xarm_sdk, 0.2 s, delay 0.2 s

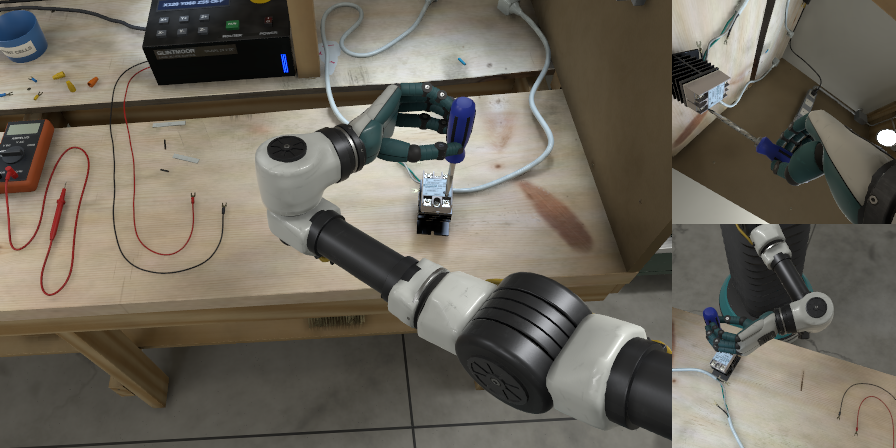R 514 -370 214, -77 -62 -14, 63 -77 -8, 20, tips 16 27 125, 21 62 126, 4 63 125, -12 61 122, -27 56 108. Camera 275 58 770, 40 -36 -85, -73 -68 -6
arm.set_servo_cartesian([514.0, -369.9, 214.1, -151.4, 80.5, 67.7])
arm.set_gripper_position(177)
arm.move_thumb(15.9, 27.4, 124.7)
arm.move_index(21.5, 62.1, 125.8)
arm.move_middle(3.6, 62.6, 125.3)
arm.move_ring(-12.0, 61.2, 121.8)
arm.move_little(-26.7, 56.1, 108.2)

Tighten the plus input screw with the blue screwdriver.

arm.set_servo_cartesian([511.5, -367.1, 217.3, -152.7, 80.6, 87.1])
arm.set_gripper_position(48)
arm.move_thumb(16.1, 51.2, 116.8)
arm.move_index(20.6, 49.4, 121.7)
arm.move_middle(4.1, 57.9, 124.0)
arm.move_ring(-11.7, 57.6, 120.7)
arm.move_little(-27.3, 55.3, 108.1)
